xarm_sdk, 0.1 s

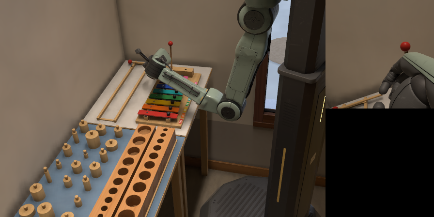R 648 -54 853, 79 -18 -59, -11 -98 15, 7, tips 22 37 128, 24 75 130, 8 52 89, -13 49 79. Base. Camera -510 1148 1814, 54 -59 -60, -77 -63 -8
arm.set_servo_cartesian([648.1, -54.0, 852.7, 165.3, -52.6, 5.3])
arm.set_gripper_position(55)
arm.move_thumb(22.1, 37.0, 128.0)
arm.move_index(23.7, 75.1, 130.4)
arm.move_middle(8.0, 52.2, 89.4)
arm.move_ring(-13.3, 48.7, 79.3)
base.move(0.0, 0.0, 0.0)

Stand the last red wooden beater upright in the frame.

arm.set_servo_cartesian([670.6, -54.5, 847.5, 163.9, -44.1, 8.8])
arm.set_gripper_position(59)
arm.move_thumb(22.2, 36.2, 128.1)
arm.move_index(23.9, 74.4, 130.3)
arm.move_middle(8.0, 52.3, 89.2)
arm.move_ring(-13.2, 48.7, 79.0)
base.move(0.2, 0.0, 0.0)
